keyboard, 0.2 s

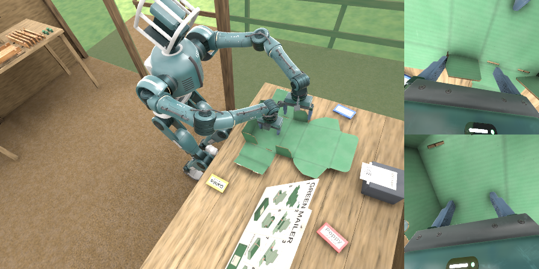R 196 928 665, 10 98 17, 85 0 -53, 80. L 340 900 722, 11 99 -5, -84 12 53, 106. Base. Camera 1744, -13 80 58, 99 16 0

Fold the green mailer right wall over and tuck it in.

L> a7 r10 w5 i1 j1 x1
